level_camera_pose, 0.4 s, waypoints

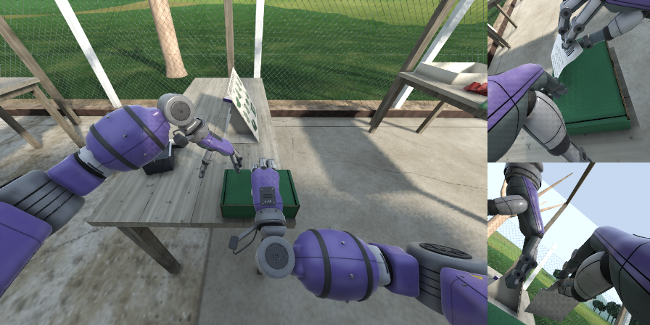R 42 336 325, 3 42 91, -6 -90 42, 5, tips 16 38 125, 23 58 127, 5 58 126, -13 61 121. L -73 370 354, -10 99 -11, -93 -13 -33, 96, tips 15 12 123, 21 -105 125, 4 -106 125, -12 -106 122. Base. Head 0 43. Camera 1291, 0 68 73, 100 0 0
R511584331503542591494410542005t500500500i500500500m500500500r500500500 L482592338490599489407487467096t500500500i500500500m500500500r500500500 B500500500 E500500

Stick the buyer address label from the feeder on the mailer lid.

R511588331503542591494410542005i500501500m500501500 Li500499499
